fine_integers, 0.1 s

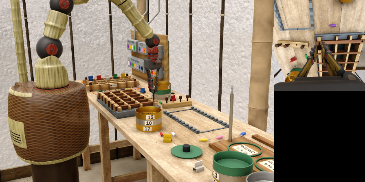R 577 -193 136, 1 0 -100, -92 39 -1, 16. Base. Camera -814 -1468 605, 68 69 -25, 71 -71 -3
57669,-19277,13602,-17347,26163,-96,1557,0,0,0

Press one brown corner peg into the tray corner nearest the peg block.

57669,-19250,12900,-17335,26149,-128,997,-9,-3,-1
